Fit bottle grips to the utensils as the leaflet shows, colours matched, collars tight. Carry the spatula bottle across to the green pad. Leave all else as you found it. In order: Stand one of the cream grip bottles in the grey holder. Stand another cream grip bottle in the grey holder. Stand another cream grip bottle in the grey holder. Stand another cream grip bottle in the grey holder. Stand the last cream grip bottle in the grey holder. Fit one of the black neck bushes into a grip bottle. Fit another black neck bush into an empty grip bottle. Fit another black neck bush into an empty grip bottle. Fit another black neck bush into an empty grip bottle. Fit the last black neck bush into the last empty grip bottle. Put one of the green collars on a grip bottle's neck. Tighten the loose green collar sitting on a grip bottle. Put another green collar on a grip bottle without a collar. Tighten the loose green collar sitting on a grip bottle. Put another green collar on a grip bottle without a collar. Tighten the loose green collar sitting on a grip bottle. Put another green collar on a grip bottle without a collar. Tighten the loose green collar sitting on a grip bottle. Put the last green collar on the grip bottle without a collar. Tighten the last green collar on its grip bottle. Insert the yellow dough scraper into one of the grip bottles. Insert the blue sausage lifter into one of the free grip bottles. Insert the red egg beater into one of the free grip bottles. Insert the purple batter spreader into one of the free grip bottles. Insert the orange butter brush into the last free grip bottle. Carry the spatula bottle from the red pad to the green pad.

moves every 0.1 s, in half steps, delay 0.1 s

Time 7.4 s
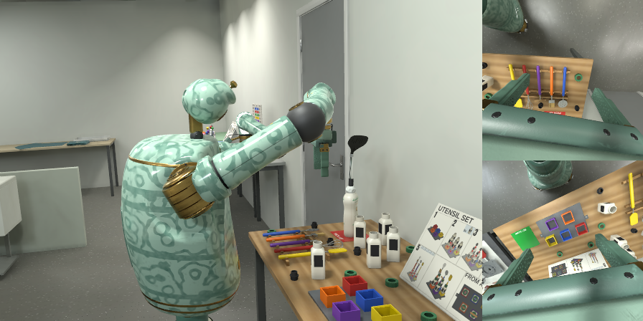C509 R558562573499600500500500600110e537518504 L508588728499600500501500600110e534553664

hold
B501501501
B503504504
R500500500 L500500500 B505509508
B508513512
B511517516
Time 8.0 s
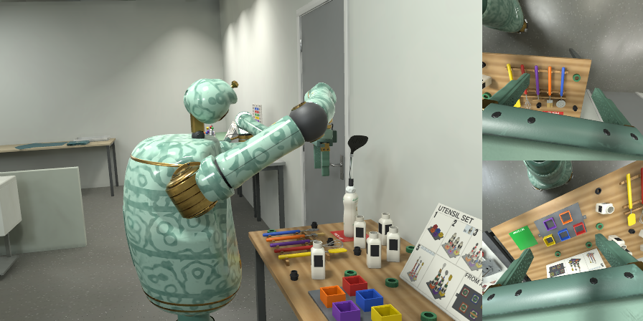C509 R560562578499600500498500600110e541518509 L506588732499600500499500600110e534553669

B513521520
B515526524
B518530528
B520533531
B522537534
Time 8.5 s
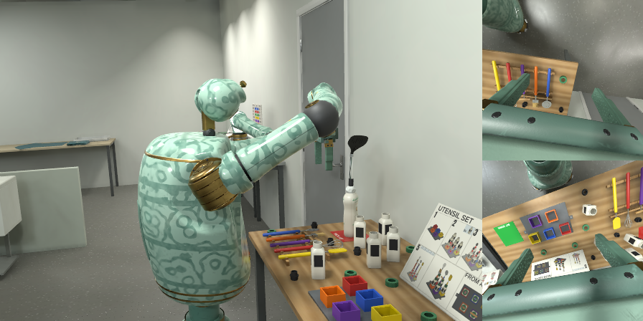C509 R566562601499600500489500599110e553518531 L498588750499600500490500600110e532553690

B523539536
B524542539
B525544540
B527546542
B528547543
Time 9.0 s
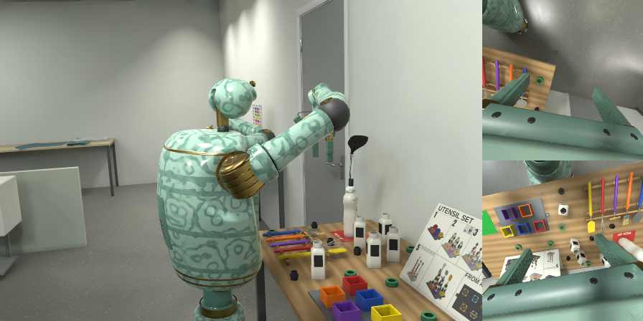C509 R571562639499600500475500597110e568518568 L483588777499600500476500597110e525553722

B528549545
B528549545
B528549545
B528549545
B528548544
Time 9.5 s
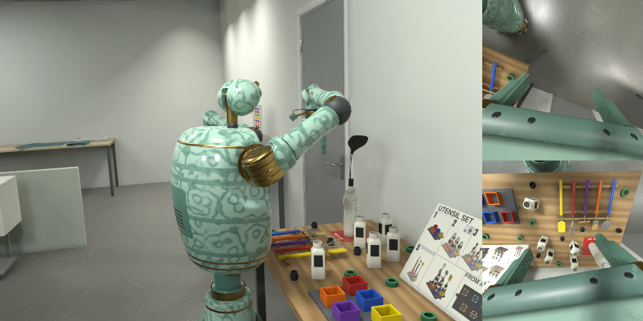C509 R571562683499600499459500591110e579518612 L461588805499600500460500592110e511553757

B528547543
B526545542
B525543540
B524541537
B522537534
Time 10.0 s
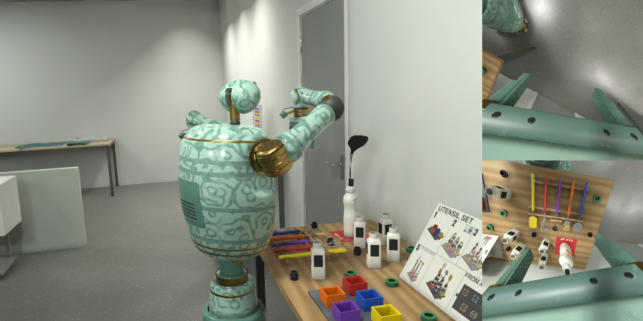C509 R564562723499600499446500584110e583518654 L437589826500600499447500585110e494553786

B521535532
B519531530
B516528526
B514524522
B512519518
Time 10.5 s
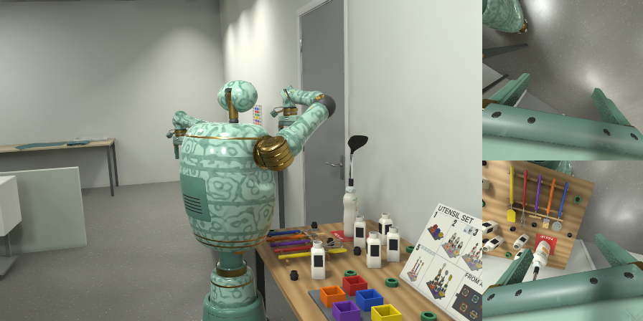C509 R555562750500600499437500578110e582518682 L418589840500600499438500579110e480553805

B509514514
B507511510
B504507506
hold
hold
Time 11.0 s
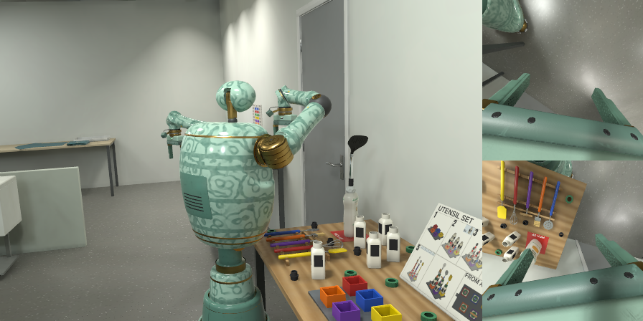C509 R553562757500600499435500576110e581518691 L413589843500600499436500577110e475553811

hold
hold
hold
hold
hold
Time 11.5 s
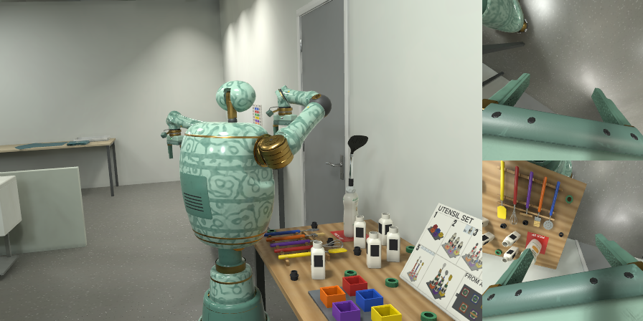C509 R553562757500600499435500576110e581518691 L413589842500600499436500577110e475553811

R509510475500502500500
R519524448500504500464
R531536425500510500500
R540542411500518500500
R543546405500522500500
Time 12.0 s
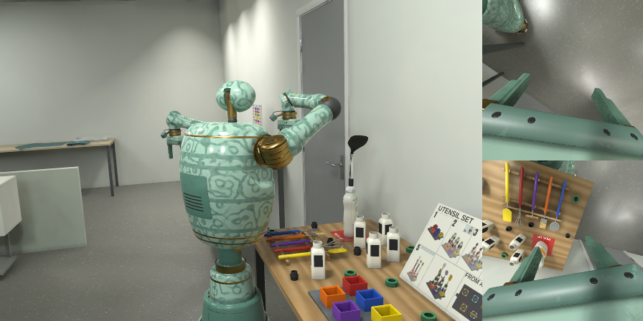C509 R559569743500600500441500581074e593522679 L413588842500600499436500577110e475553811

R546548406498522501500
R549548408498522501500
R552548409498522501500
R556548411500522500500
R559550412500522500500
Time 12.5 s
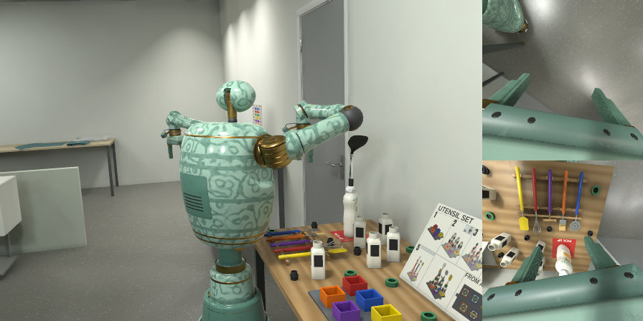C509 R574583717500600501460499592074e606531655 L413588842500600499436500577110e475553811

R562550415498522501500
R564550418497524499500
R568550421497524499500
R572550423499522498500
R575550426499522498500
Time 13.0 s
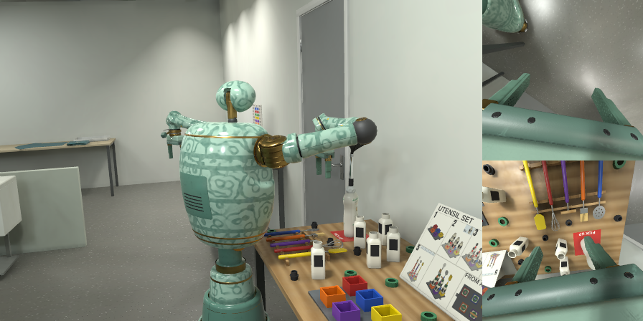C509 R589595699499600500477500597074e608541628 L413588842500600499436500577110e475553811

R576550428499524498500
R578552431500524500500
R582552434500522500500
R584552437499522498500
R586552441499522498500
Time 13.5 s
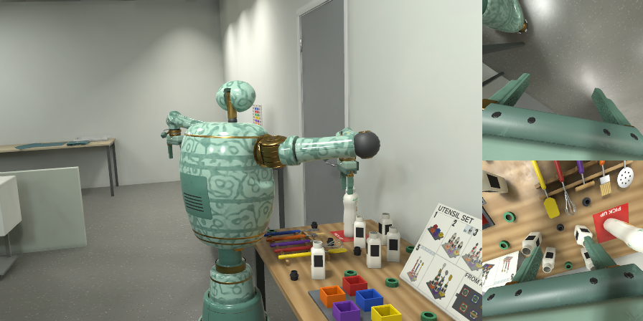C509 R612610680499600501500499600074e603549609 L413588842500600499436500577110e475553811

R586552445499522498500
R587554447499524498500
R589554450499524498500
R588556453499522498500
R587558458499520498500
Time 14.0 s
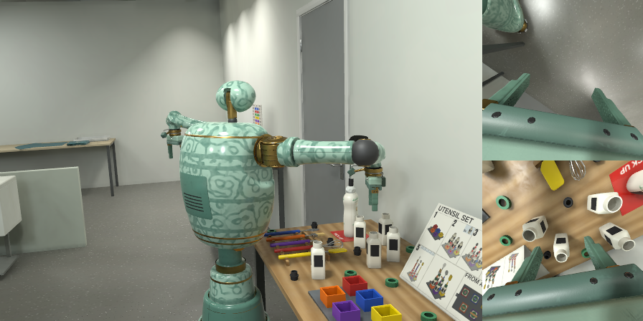C509 R632623668499600500518500598074e601554605 L413588842500600499436500577110e475553811

R581558464501520497500
R560548476501516497500
R538538486501512497500
R518522495
hold
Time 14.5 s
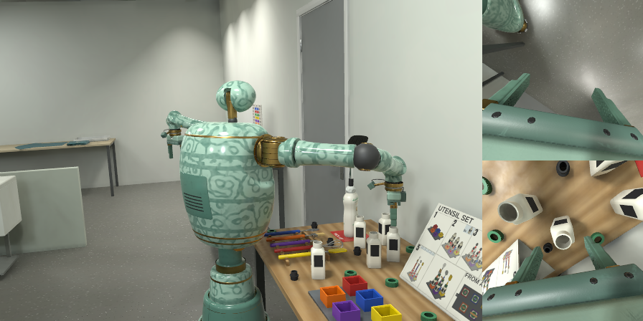C509 R645635662500600500530500595074e602558608 L413588842500600499436500577110e475553811

hold
hold
hold
R500520500
R500544500
R500564500
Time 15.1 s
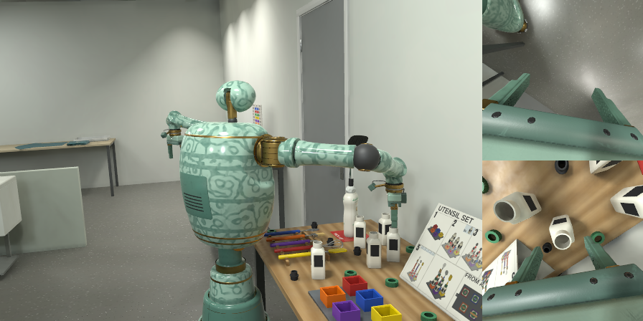C509 R646638662500600500530500595074e603559609 L413588842500600499436500577110e475553811

R498570501500498500500
R497566499
R497554499500498500500
R500534500
R500518500500500500460
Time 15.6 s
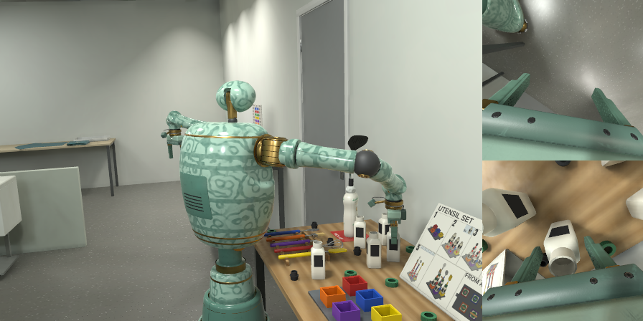C509 R645654662500600500529500596074e604565614 L413588842500600499436500577110e475553811

R500504500500500500460
R499498498499500498460
R500496500501500497490
R500498500502500499490
R499498498500500500490
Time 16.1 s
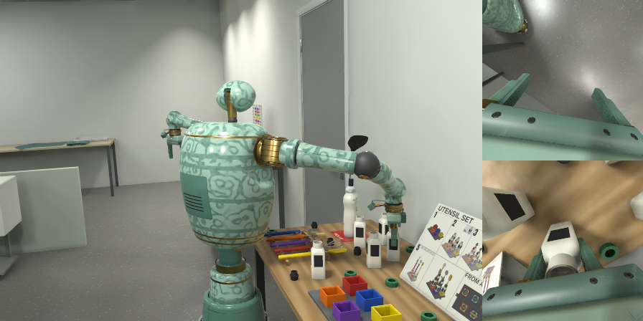C509 R645655663500600500529500596050e604566614 L413588842500600499436500577110e475553811

R499498498
hold
hold
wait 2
R500476500
R499448498
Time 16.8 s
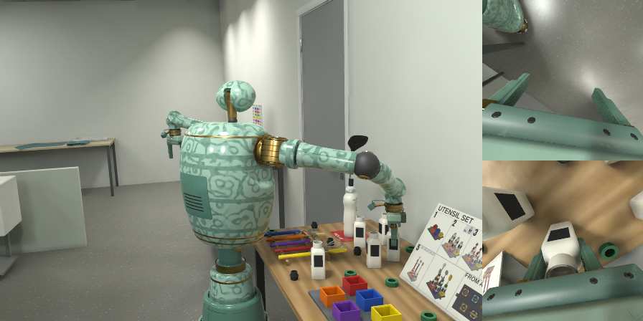C509 R645654662500600500529500596050e604565613 L413588842500600499436500577110e475553811

R495420491500506500500
R490406483501514502500
R485402465501520502500
R479408445499522503500
R472424426499524503500
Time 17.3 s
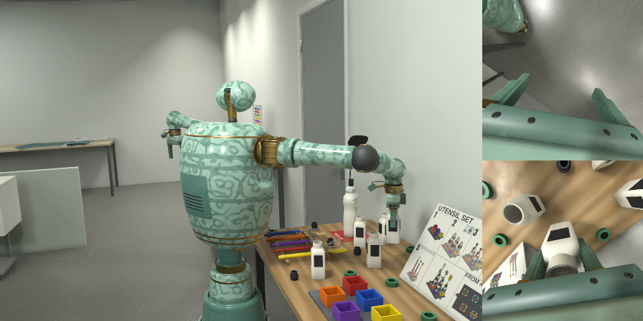C509 R643631656501600500541499591050e598557601 L413588842500600499436500577110e475553811

R466440414498526501500
R461460402498526501500
R459476397501526502500
R457490394501526502500
R458500393498526501500e420512439 Le500498500
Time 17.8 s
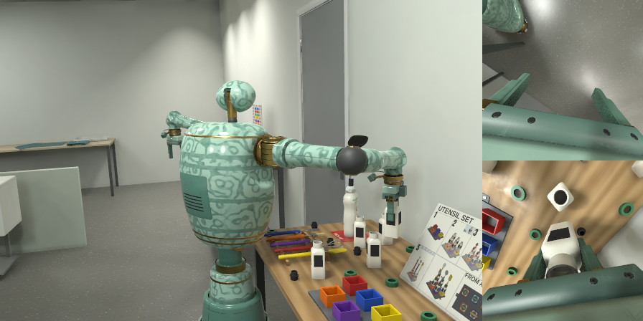C509 R633621631501600501561499579050e581556581 L413588842500600500436500577110e475553811

R459508394498524501500e421514448
R459514394499524503500e419512454
R458518395499526503500e420508460
R458520395498526501500e419508465
R460522396500526500500e423506472
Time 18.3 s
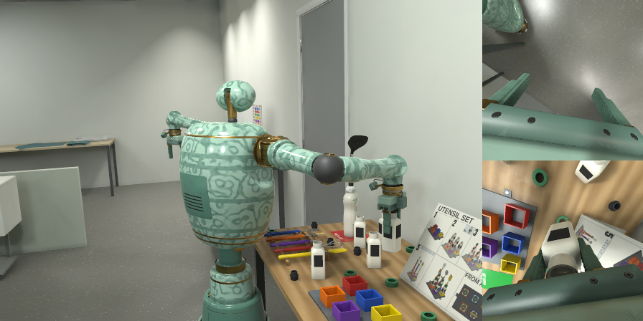C509 R621625600500600500579500562050e559559569 L413588842500600500436500577110e475552811

R460524396500524500500e428504478
R460526396498524501500e434508484
R459526397498526501500
R460524399500526500500
R460522399500526500500e450504493
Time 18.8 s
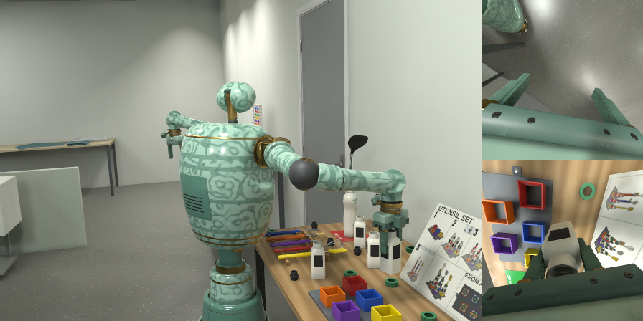C509 R611632574500600501591500542050e542561565 L413588842500600499436500577110e475552811

R459524397498524501500e457512497
R459526397497524499500e467512498
R461526398497524499500e472512499
R462522404500524500500e478510501
R470518423500520500500e489512501
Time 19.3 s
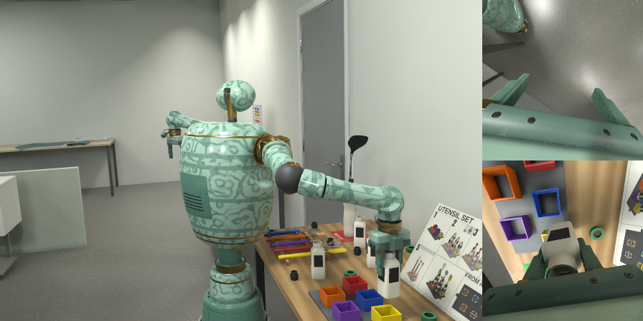C509 R602637550500600501597500524050e534564564 L413588842500600499436500577110e475552811

R480512447498514501500e492510502
R490504474e498506501
Re500500500
hold
R500500500
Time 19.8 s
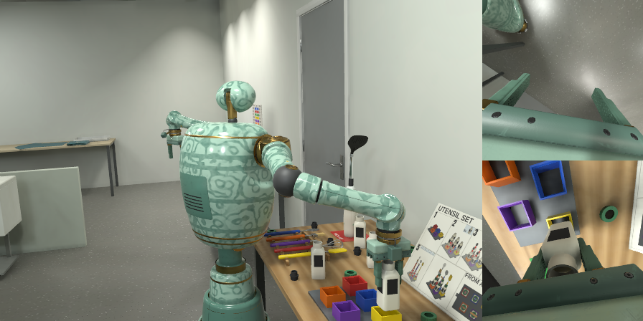C509 R599639543500600500598500517050e533565565 L413588842500600500436500577110e475552811

R500502500
R497512504
R494524510
R495528507
R497526504
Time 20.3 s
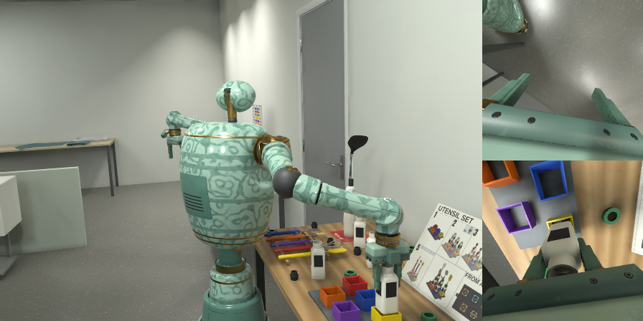C509 R598643544499600500598501517050e533567565 L413588842500600499436500577110e475552811

R500528500
R500532500
R500534500
R500532500
R499522498
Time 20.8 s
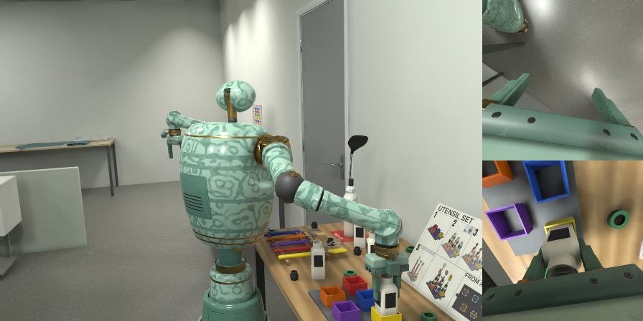C509 R598652544499600500598501518050e535571566 L413588842500600499436500577110e475552811

hold
hold
hold
R500500500500500500524
hold
hold
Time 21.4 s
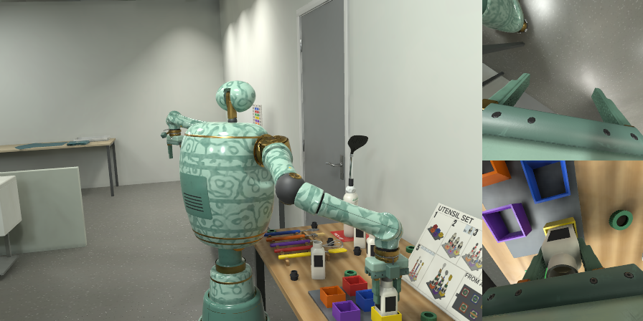C509 R598653544500600500598500518074e535571566 L413588842500600500436500577110e475552811

hold
R498496501e494504501
R500472500e490492499
R499446503
R498434513
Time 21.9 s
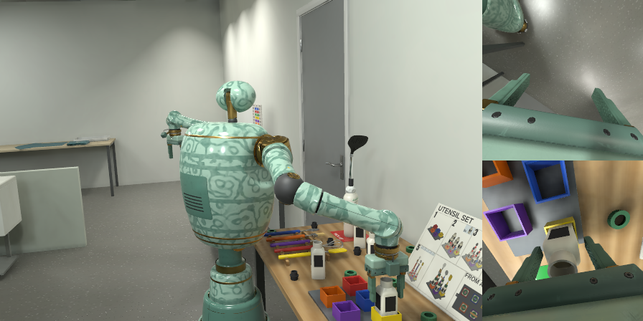C509 R598645544500600500598500518074e533569565 L413588842500600500436500577110e475552811

R494438531500502500500
R491454562502504499500e467478498
R488470589502506499500e466492501
R488480605501508502500e473496501
R490484613501510502500e487498501
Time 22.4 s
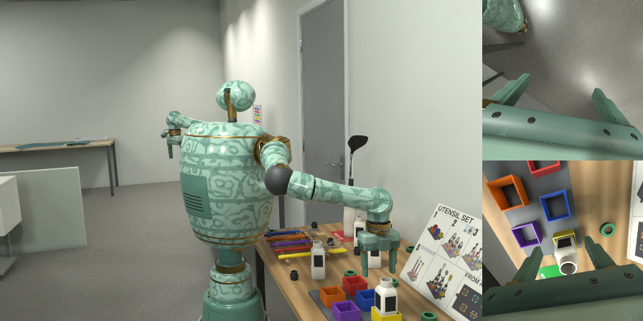C509 R596636561500600500599500514074e526564565 L413588842500600500436500577110e475552811

R493486614503510501500e494506501
R495488615503510501500e507510501
R499490617503510501500e521514500
R504490617500510500500e533516498
R505492616500510500500
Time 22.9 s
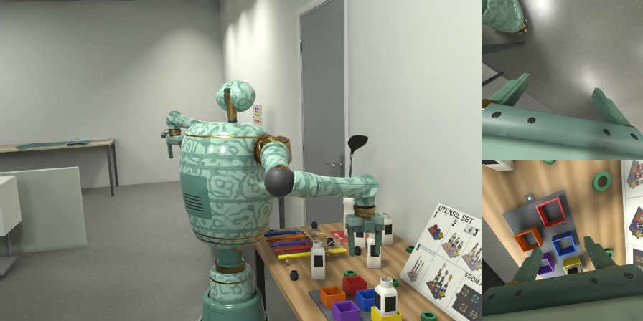C509 R595633591500600499600500504074e529566565 L413588842500600500436500577110e475552811

R508492617503510501500
R512492615503510501500e575518506
R514492616503510501500e586518511
R518494614502508499500e604508522
R521494612500508500500e616488527
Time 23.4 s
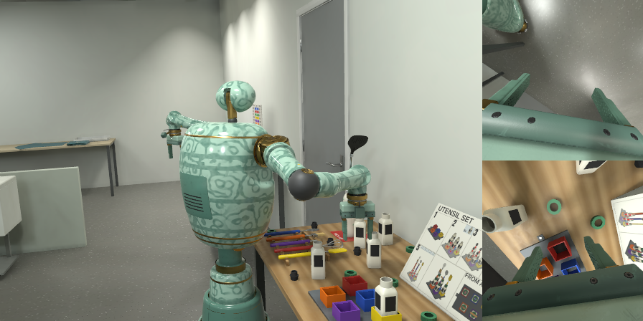C509 R598631624500600499600500495074e550569567 L413588842500600500436500577110e475552811

R524492613502510499500e628464541
R527494613502510499500e631454555
R529496614503510501500e629454570
R531496613503510501500
R532498610503510501500
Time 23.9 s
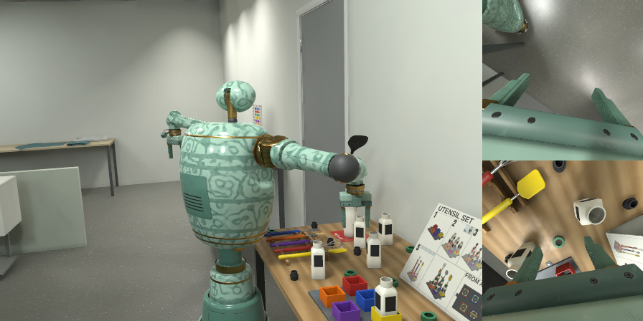C509 R605630650500600499599500486074e584558584 L413588842499600499436500577110e475552811

R535498608502510499500
R538500609502510499500
R541500610502508499500e569472611
R543502609503508501500e556480613
R544506608502510499500e544488608
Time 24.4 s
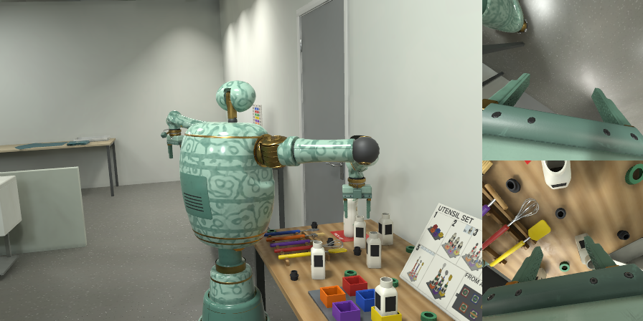C509 R616631681499600499597500477074e604551612 L413588842499600500436500577110e475552811

R541512606502510499500e534500607
R538514600503510498500e525508603
R530516582503508498500
R521516557
R511508528502502499500
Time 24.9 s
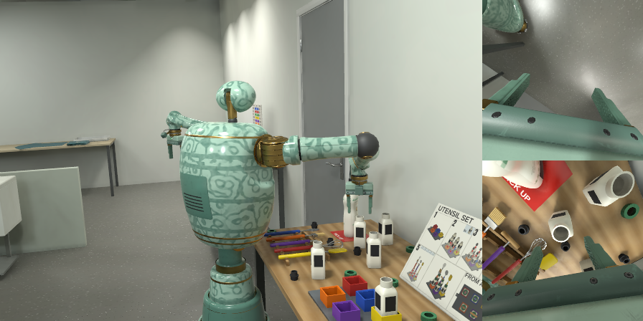C509 R623635701500600499596500471074e610552636 L413588842500600499436500577110e475552811

hold
hold
R500500500
R500504500
R500522500
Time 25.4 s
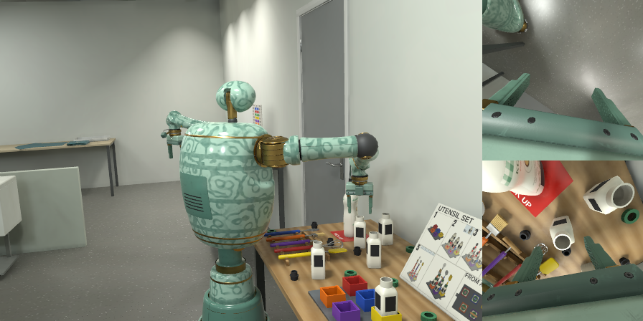C509 R623635703500600500596500470074e610553637 L413588842500600499436500577110e475552811

R500542500
R499562498
R499572498500498500500
R499568498
R499556498
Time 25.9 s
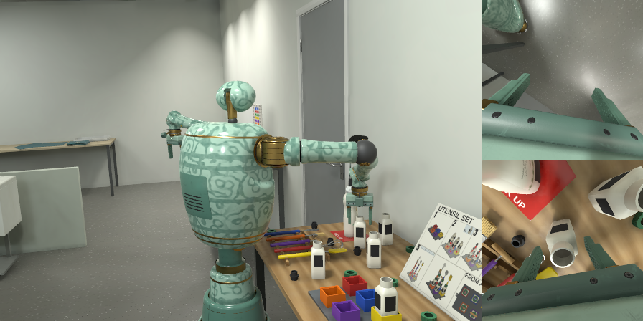C509 R623652702500600499596500471074e610561640 L413588842500600499436500577110e475552811

R499536498
R500518500502500499460
R500502500502500499460
R500496500500500500460
R499496498500500500490
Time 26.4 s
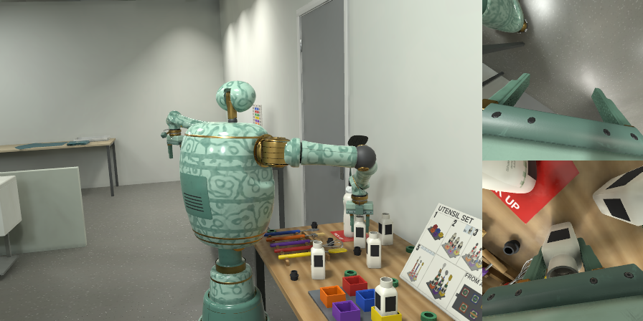C509 R623655702500600500596500471050e610564641 L413588842500600500436500577110e475552811

R500498500500500500490
R500498500500500500490
hold
hold
hold
R498476497
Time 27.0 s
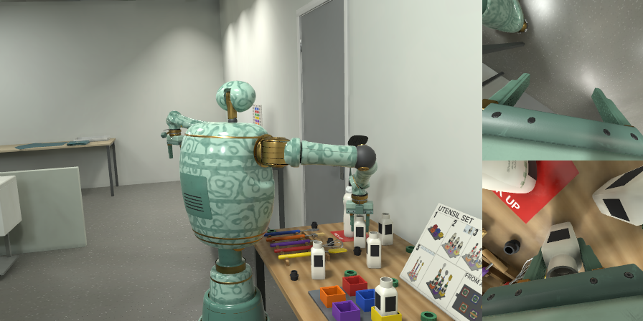C509 R623655702500600500596500471049e610564641 L413588842500600499436500577110e475552811

R496452493
R485440477500498500500
R469440458500494500500
R456448433500492500500
R446458416499492503500
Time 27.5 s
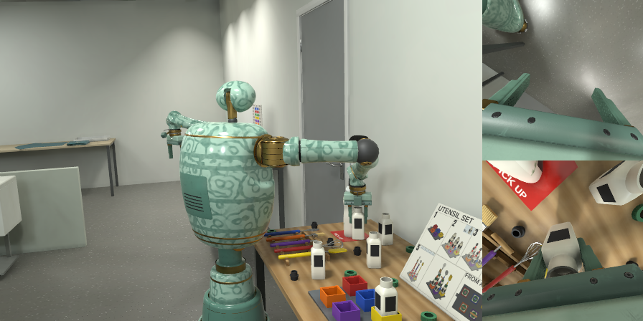C509 R616641692501600501597499475049e609556629 L413588842500600499436500577110e475552811

R442468404499490503500e473476398
R443476401498490501500
R447482397498488501500
R448486394498488501500
R453488391498490501500
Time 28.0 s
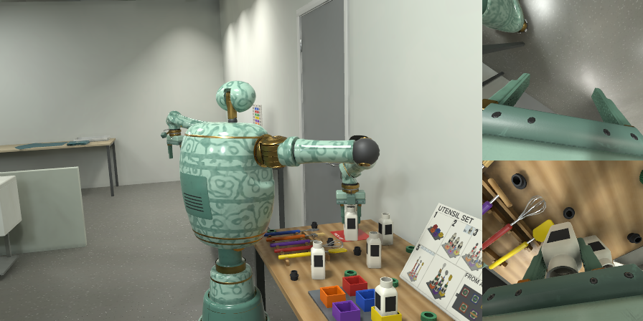C509 R602635665501600501599500485049e598554600 L413588842500600499436500577110e475552811

R456492389498490501500
R461494389498490501500
R464494387498490501500e381526406
R471496386497490502500e374514419
R475498381497488502500
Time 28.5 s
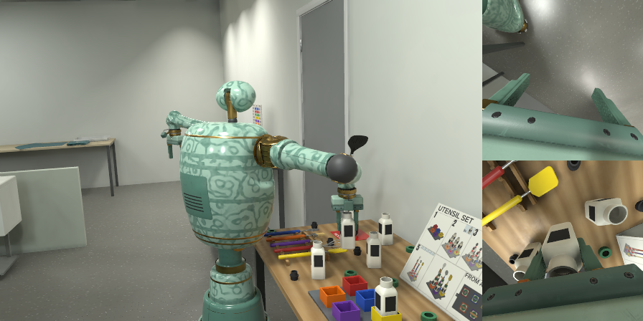C509 R594633637500600501600500494049e569561574 L413588842500600500436500577110e475552811

R479500381498488501500
R482500382497490499500
R488500381497490499500e385480475
R493500380497488499500e397476484
R496500383498488501500e418478493
